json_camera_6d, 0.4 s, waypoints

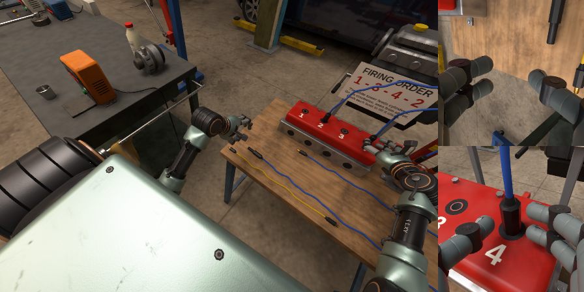R 584 -13 662, 19 -54 82, 98 18 -11, 28, tips 0 -24 145, 12 22 146, -12 21 146. L 96 -57 698, 55 5 83, -48 83 27, 32, tips 0 25 146, 12 -24 147, -12 -24 146. Base. Camera 695, 0 -56 -83
{"right": {"position": [0.584, -0.013, 0.662], "rotation": [0.086, -0.824, -0.561, 0.978, 0.176, -0.108], "gripper": 0.028, "thumb": [0.000, -0.024, 0.145], "index": [0.012, 0.022, 0.146], "middle": [-0.012, 0.021, 0.146]}, "left": {"position": [0.096, -0.057, 0.698], "rotation": [0.680, 0.548, -0.487, -0.481, 0.835, 0.267], "gripper": 0.032, "thumb": [0.000, 0.025, 0.146], "index": [0.012, -0.024, 0.147], "middle": [-0.012, -0.024, 0.146]}, "base": [0.000, 0.000, 0.000]}

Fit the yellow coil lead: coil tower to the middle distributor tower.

{"right": {"position": [0.551, 0.026, 0.617], "rotation": [0.444, -0.569, -0.692, 0.866, 0.471, 0.169], "gripper": 0.031, "thumb": [0.000, -0.025, 0.146], "index": [0.012, 0.024, 0.147], "middle": [-0.012, 0.024, 0.147]}, "left": {"position": [0.091, -0.048, 0.704], "rotation": [0.687, 0.548, -0.476, -0.486, 0.835, 0.259], "gripper": 0.032, "thumb": [0.000, 0.025, 0.146], "index": [0.012, -0.024, 0.147], "middle": [-0.012, -0.024, 0.146]}, "base": [0.000, 0.000, 0.000]}
